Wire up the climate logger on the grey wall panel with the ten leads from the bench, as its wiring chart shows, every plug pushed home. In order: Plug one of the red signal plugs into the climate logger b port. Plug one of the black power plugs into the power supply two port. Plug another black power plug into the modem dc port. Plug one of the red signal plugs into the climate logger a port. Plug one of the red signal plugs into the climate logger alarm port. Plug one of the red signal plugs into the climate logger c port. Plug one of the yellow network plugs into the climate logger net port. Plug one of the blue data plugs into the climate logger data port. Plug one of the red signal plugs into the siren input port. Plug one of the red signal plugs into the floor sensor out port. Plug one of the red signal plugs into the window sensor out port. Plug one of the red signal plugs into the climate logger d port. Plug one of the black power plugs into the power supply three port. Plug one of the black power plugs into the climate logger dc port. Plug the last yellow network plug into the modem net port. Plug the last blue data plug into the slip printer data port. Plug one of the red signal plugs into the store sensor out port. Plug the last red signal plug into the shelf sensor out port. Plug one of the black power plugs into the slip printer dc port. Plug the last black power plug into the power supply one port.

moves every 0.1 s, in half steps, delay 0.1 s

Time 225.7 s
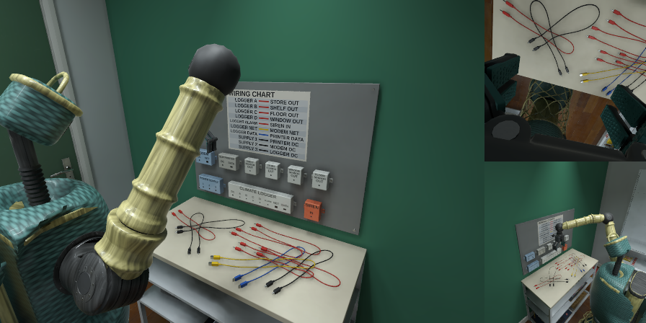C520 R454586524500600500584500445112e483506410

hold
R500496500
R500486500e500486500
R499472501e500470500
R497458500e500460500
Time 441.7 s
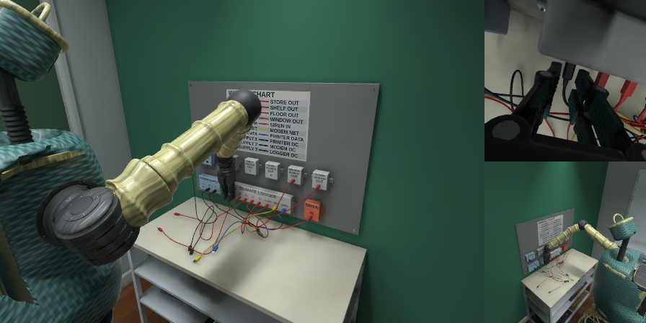C520 R479663567506599510584501445022e499535467

R490486488e504488492
R479476468e504472483
R466470447499498498500e501454476
R453470425497492500500
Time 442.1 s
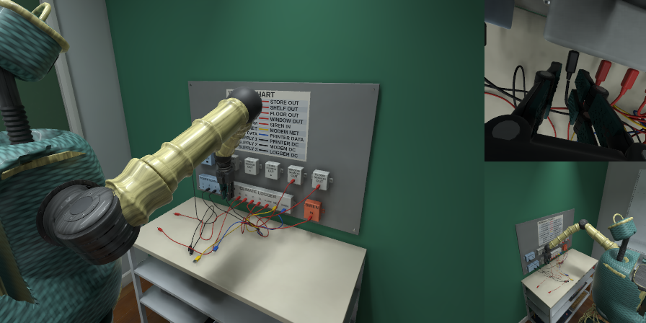C520 R477659563506599510584500445022e500529463

R447474414498484501500
R457488421498466501500e516462460
R472498432498448501500e535490461
R480506441498432501500e548510460
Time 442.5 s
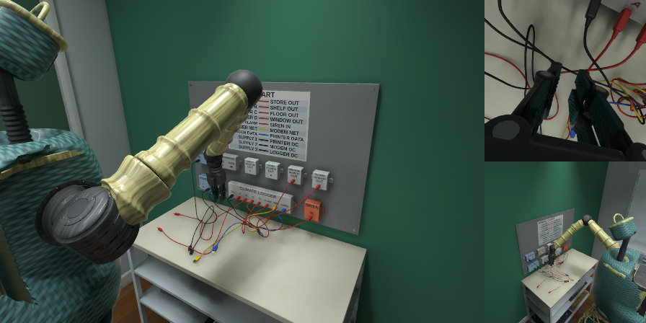C520 R467655546504599511593500463022e503520455

R485510448500424500500e552522462
R486512449500422500500e552528462
R486512449498422501503e550530463
R486510449498422501500e547530463
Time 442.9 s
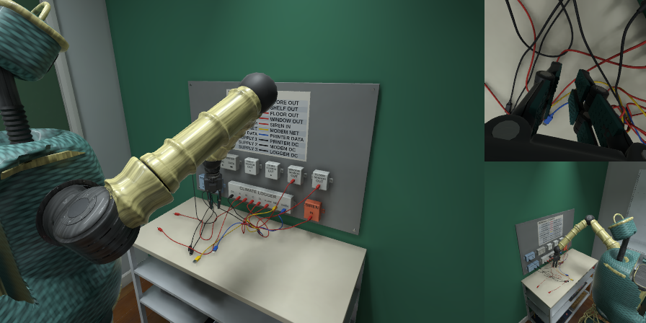C520 R463658534498599512598500518022e514525447

R486510449500422500500e544532466
R486510449500422500500e540530467
R486510449500422500500e537530469
R486512449499422498500e535530471
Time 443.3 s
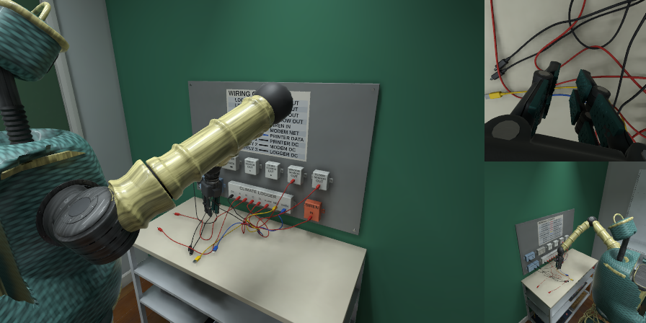C520 R461660523492599509571500570025e522531440

R486512449500420500500e529530476
R486510449498420501500e525528479
R486510449498422501500e521526482
R486512449500422500500e517524486
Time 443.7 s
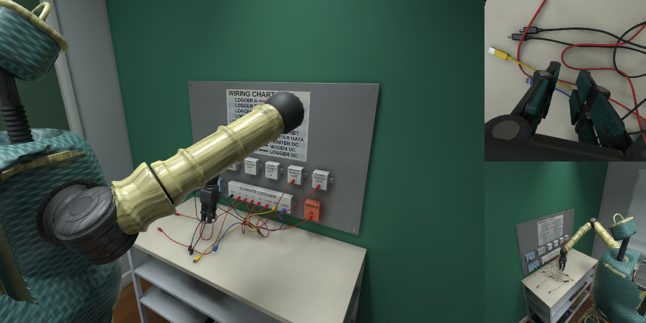C520 R458662512488599502519500598025e528536435

R486512449500422500503e514522488
R486510449499422498500e512518490
R486510449500422500500e509514492
R487510451500422500500e508510494
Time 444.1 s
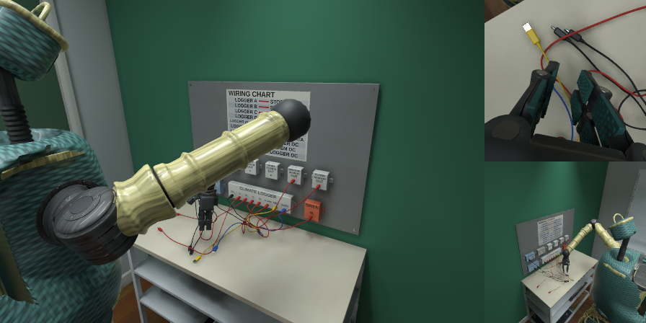C520 R455665501489599496461500592028e531540432

R487512451500422500500e505508496
R488520455499430498500e501512504
R488530463497442500500e500518513
R489548478498462501500e496528524
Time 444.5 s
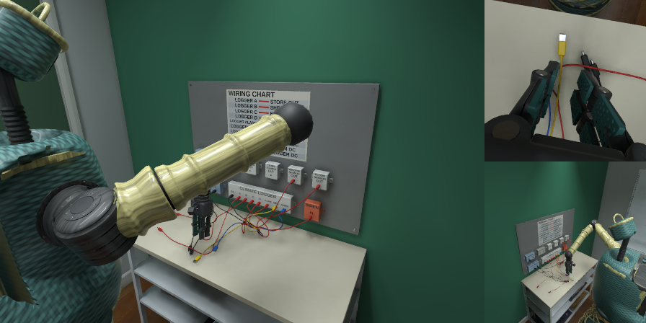C520 R452668491493599491419500558028e532543433

R492562491500482500500e496536529
R496554498500494500500e495534525
R496536501500498500500e497524515
R497516500
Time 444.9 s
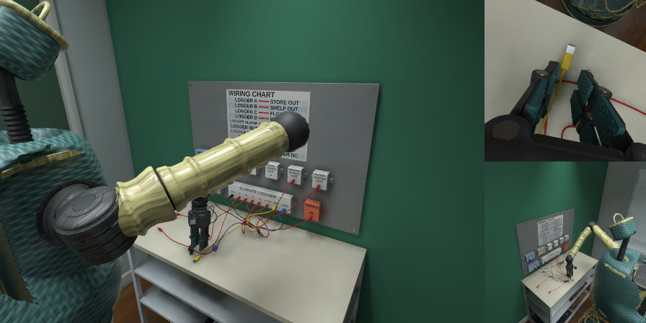C520 R451680489494599489412500547028e531550438

hold
hold
R497502487500500500497
R495506475500502500496
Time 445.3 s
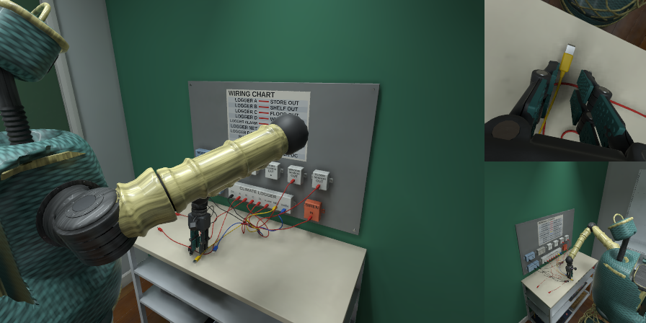C520 R451681488494599489411500546028e531550438

R493514472
R494522477
R498528488e502522506
R503528503e501524507
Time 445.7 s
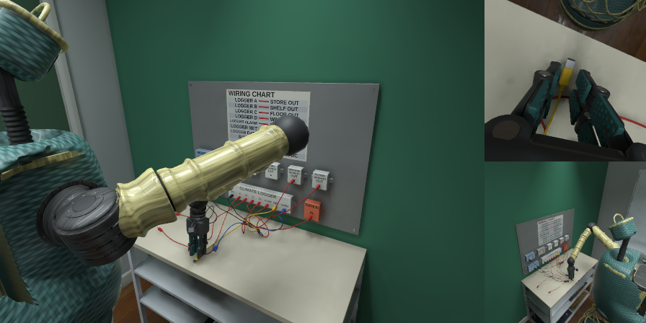C520 R450685483494599490412500547024e531553438

R507518515e499516508
R512508524e498506507
R513502525e498502504
R511504519e498504501
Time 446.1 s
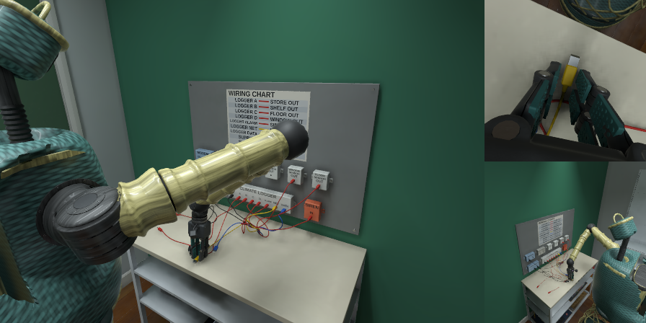C520 R452688487494599489412500547024e531555440

R506502510e500502500
R500504500
hold
hold
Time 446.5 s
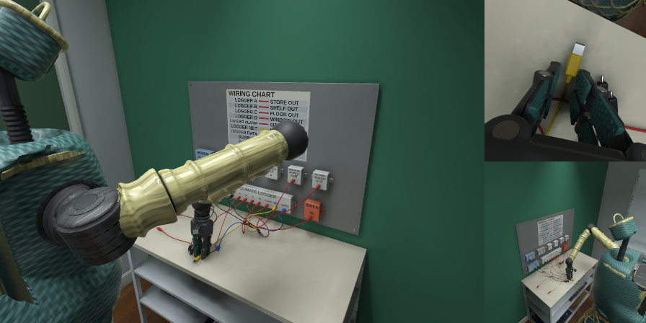C520 R453689488495599490412500547024e531555440

R499504498500500500476
hold
hold
R497502500
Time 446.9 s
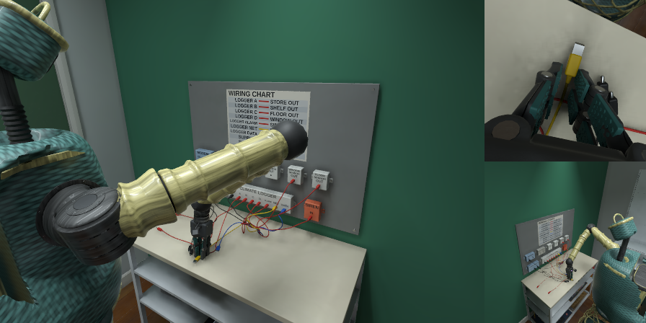C520 R453689488495599490412500547014e531555440

hold
hold
R499492498
R499478498
R498452501e505470481
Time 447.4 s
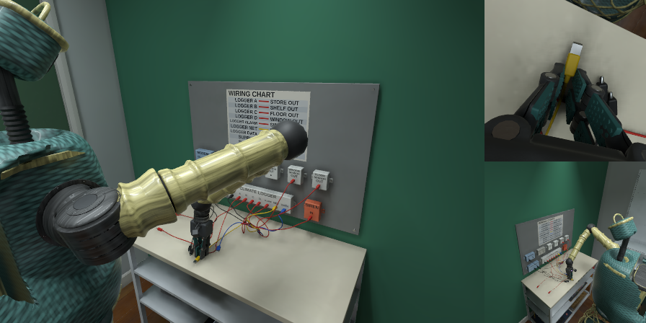C520 R453688488495599490412500547014e531553439

R500430503500504500500e504458473
R496418511500514500500e501450473
R492416522498526501500e496452480
R489430540497546500500e492462494
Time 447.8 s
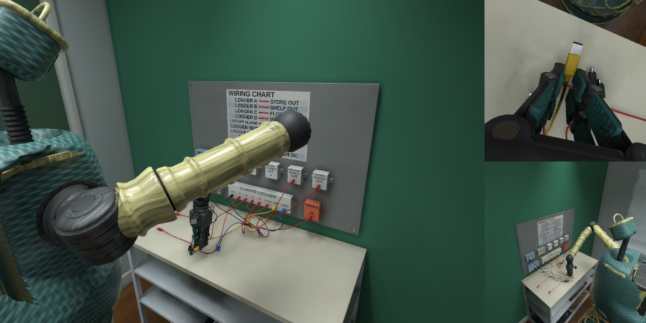C520 R452672490494599491416500553014e531543434

R488446557499564498500e486474509
R484456565500572500500
R484458568501576502500
R484458568501576502500e473466520
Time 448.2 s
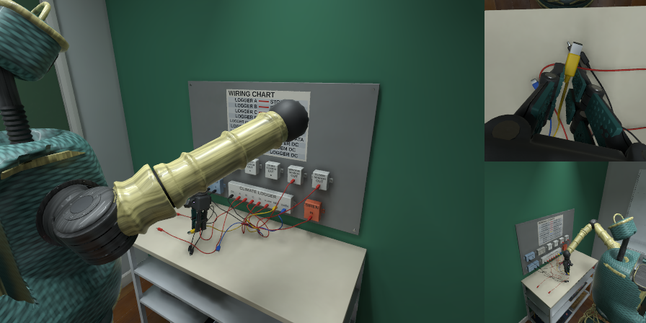C520 R449661502490599494450500587014e527537437

R483460567500576500500e472468523
R485458567500576500500e468466524
R485458567500576500500e464460525
R484458565502578499500e458458527
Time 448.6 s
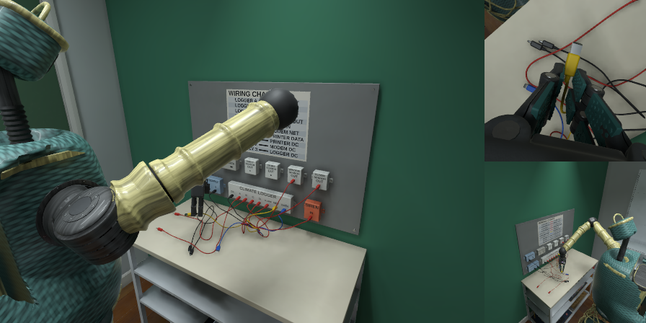C520 R446652517488599500506501600014e520529442

R483458567502578499500
R484460568500576500500
R485460567500576500500e445454531
R485458567502576499500e441454529
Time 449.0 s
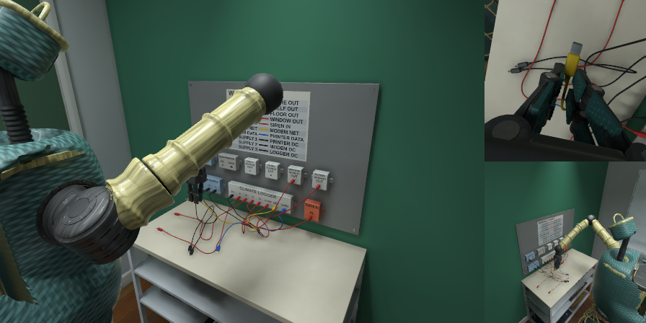C520 R443643531491599506560501580014e509519449

R485458567502576499500e435454531
R484458565500578500500e429454531
R484458565500578500500e425456532
R485458567502576499500e422458531
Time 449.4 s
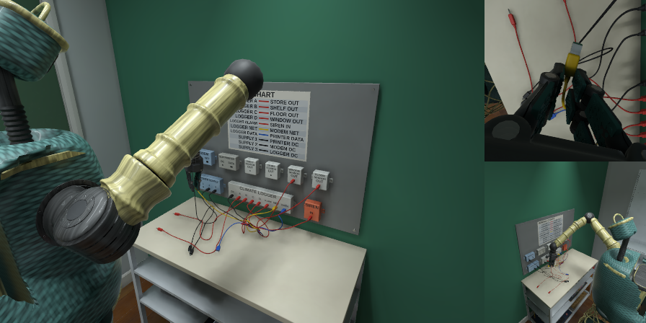C520 R440633546496599510594501533014e493510456

R485458567502576499500e420462533
R484460565502576499500e418470532
R485460567502574499500
R494468565500564500500
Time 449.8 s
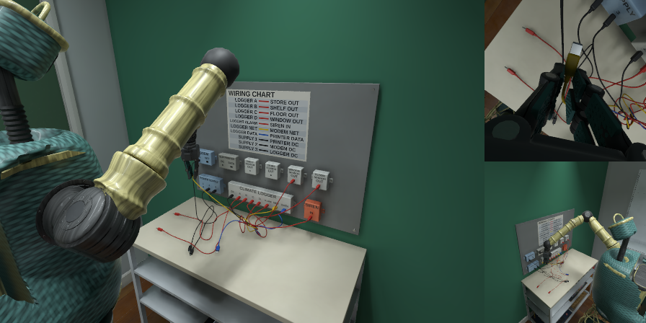C520 R436624561503599511597500477014e476503463

R504478564500550500500
R517496561502532499500e474522532
R526508556502514499500
R525512542501504502500
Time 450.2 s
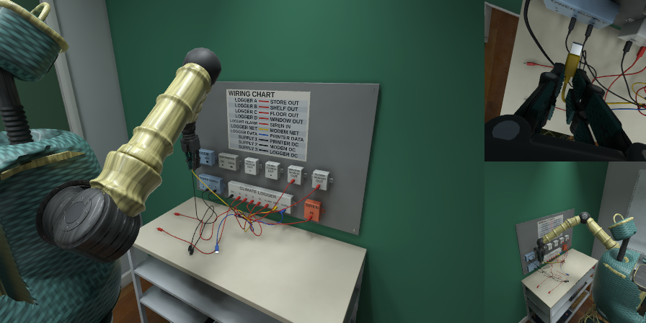C520 R438621574506599509585499447014e469508470

R516508526
R506502510
hold
hold
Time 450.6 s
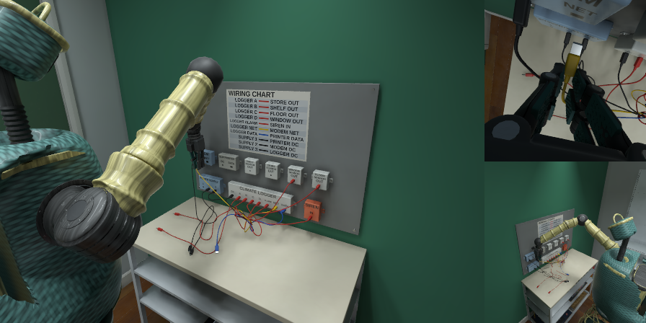C520 R441623579506599509584500446014e469510472

hold
R499500511
R500498521500502500500
R501498526
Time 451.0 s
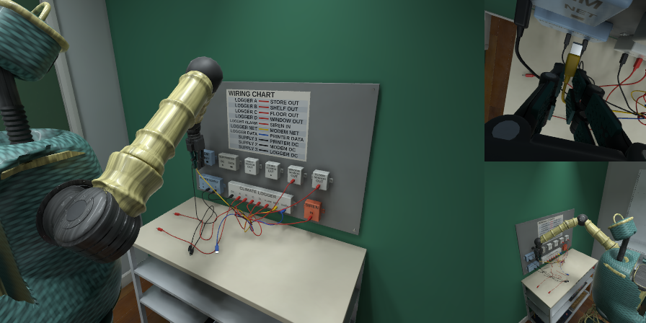C520 R441623581506599509584500446014e469512473

R503498526
R508498522
R511498519
R510500515
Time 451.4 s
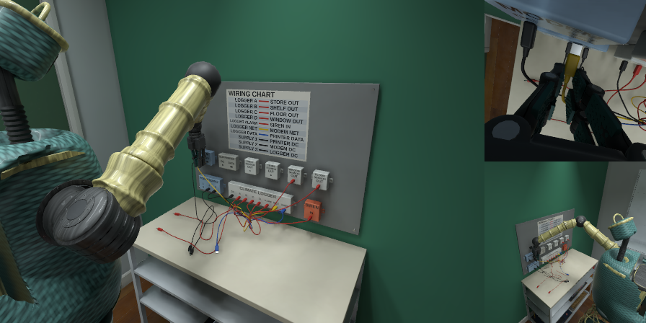C520 R443622586506599509584500445014e468515475

R507500512
R505500509
hold
hold
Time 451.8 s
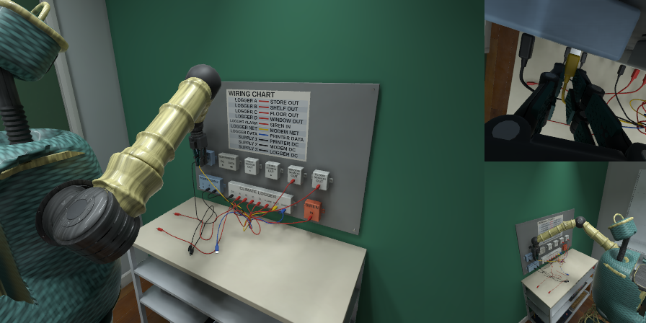C520 R444622588506599509584500446014e468516476

R509502514506500498500
R514504520509500495500
R515502521e498506504
R513502518e501508504
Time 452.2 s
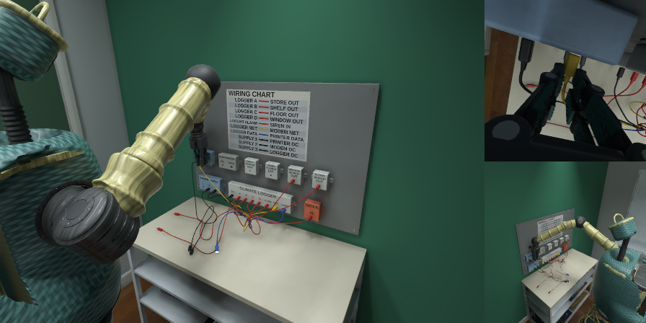C520 R444623589507599511584500446014e467516477

R509500511502500499500e504504502
R503500503498500501500
R501500502
R501500502
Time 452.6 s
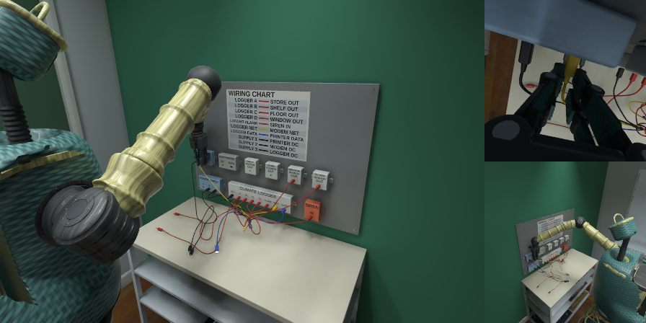C520 R444622589506599510584500446014e468517477

hold
hold
R501500502500500500510
hold
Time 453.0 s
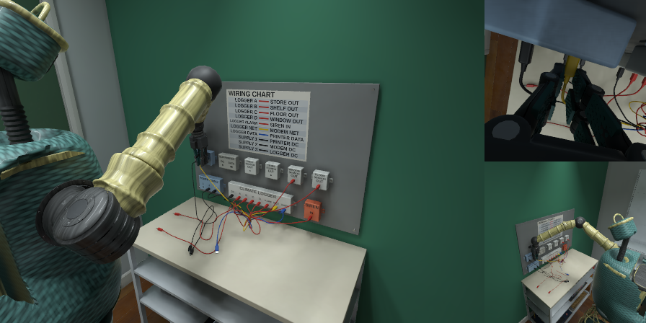C520 R444622589506599510584500446014e468517477

hold
hold
hold
hold
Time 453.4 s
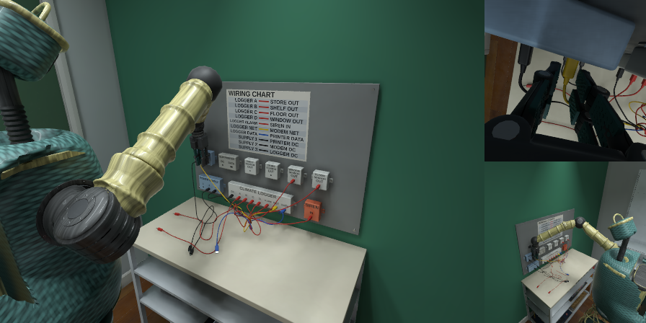C520 R445622589506599510584500446024e468517477

hold
R498494494
R491486486
R479476465
R465470443
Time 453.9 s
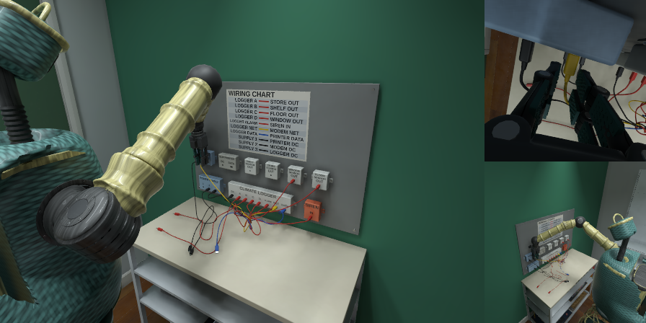C520 R443621587506599510584500446024e468513474

R458472425500492500500e504440455
R459482414500482500500e516446450
R479502419500462500500e538466452
R501520426500442500500e563492457
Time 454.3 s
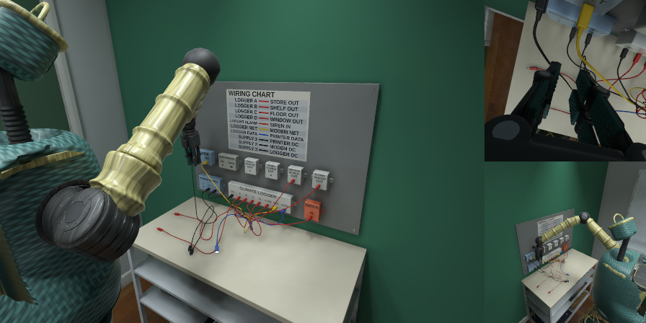C520 R435616571506599511589500454024e471501464

R517534433500428500500e584514461
R524538438501422502500e596530462
R525540440501420502500e599540462
R525540440501418502500e597546460
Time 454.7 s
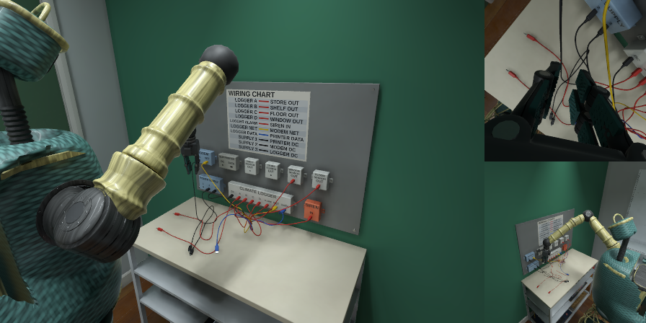C520 R439623557499599514600500507024e490506456

R524540438501418502500e594554460
R527540439501420502500e592560460
R527538439501420502500e586564459
R525538440501418502500e580566459
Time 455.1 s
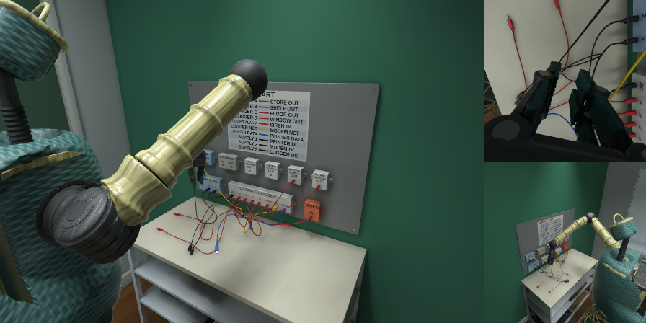C520 R444632543490599512577500563024e510518447

R525540440501418502500e573568460
R525540440500420503500e564566462
R525540440500420503500e556562464
R527540439500418503500e550560466
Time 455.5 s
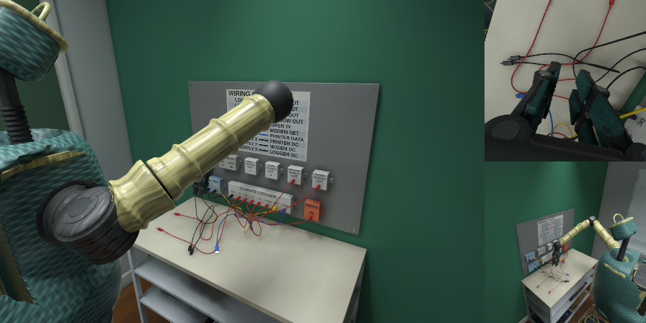C520 R450641530483598505527500596024e524533438

R524540438500418503500e542558470
R525540440500420503500e535554473
R527540439497420503500e529546476
R527538439497418503500e525536477
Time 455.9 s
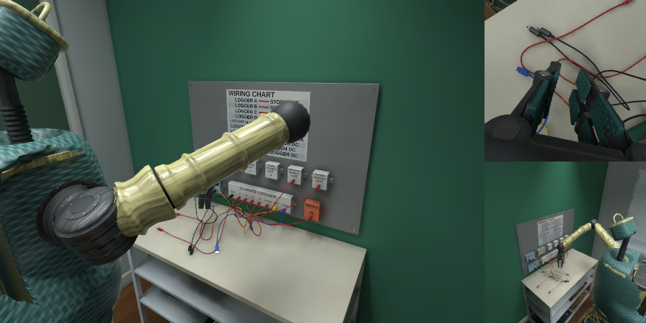C520 R456650516481598494466500594024e533544431

R525540440498418501500e520534481
R527540439498420501500e517532483
R527540439496418501500e516526484
R527540441496420501500e513522487
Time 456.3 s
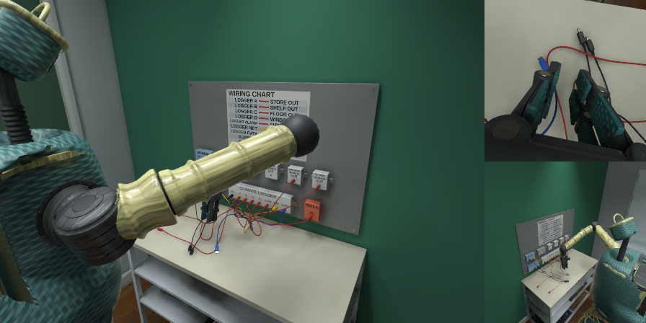C520 R462658503487598482418500557024e537551427

R522546448497430500500e508522494
R518554459497444500500e506524501
R512566474497464500500e502532512
R505572488499482498500e498536520
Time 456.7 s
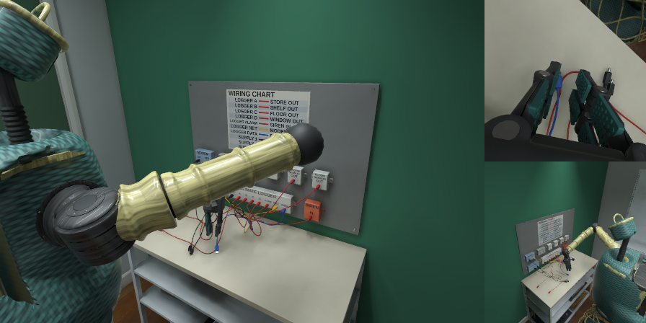C520 R467669492496597476401499513024e538557427

R502560496e497532518
R497538500
R497518500
R500504500
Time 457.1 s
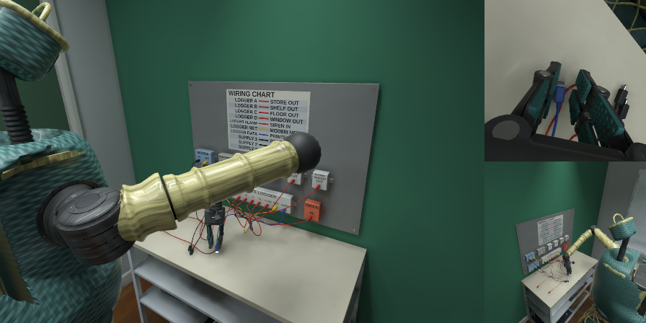C520 R467681491498597476400500508024e538562430

hold
hold
R499500511510496499500
R496500524520492499503
